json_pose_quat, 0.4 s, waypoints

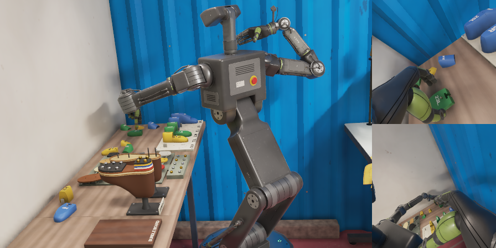R 130 -207 486, -11 91 -40, 98 15 8, 96, tips 15 -12 123, 21 106 124, 4 106 125, -13 107 122, -28 104 102. L 584 231 59, 0 0 -100, -78 63 0, 62, tips 15 -8 124, 23 -85 126, 7 -86 125, -10 -40 66, -22 -39 59. Base. Camera -1394 1292 694, 78 -55 -29, -60 -80 -9
{"right": {"position": [0.130, -0.207, 0.486], "rotation": [0.392, -0.526, -0.651, -0.381], "gripper": 0.096, "thumb": [0.015, -0.012, 0.123], "index": [0.021, 0.106, 0.124], "middle": [0.004, 0.106, 0.125], "ring": [-0.013, 0.107, 0.122], "little": [-0.028, 0.104, 0.102]}, "left": {"position": [0.584, 0.231, 0.059], "rotation": [0.000, -0.431, 0.902, 0.000], "gripper": 0.062, "thumb": [0.015, -0.008, 0.124], "index": [0.023, -0.085, 0.126], "middle": [0.007, -0.086, 0.125], "ring": [-0.010, -0.040, 0.066], "little": [-0.022, -0.039, 0.059]}, "base": [0.000, 0.000, 0.000]}

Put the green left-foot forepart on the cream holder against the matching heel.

{"left": {"position": [0.584, 0.231, 0.014], "rotation": [0.001, -0.435, 0.901, 0.000], "thumb": [0.015, -0.009, 0.124], "ring": [-0.010, -0.040, 0.065], "little": [-0.021, -0.039, 0.059]}}
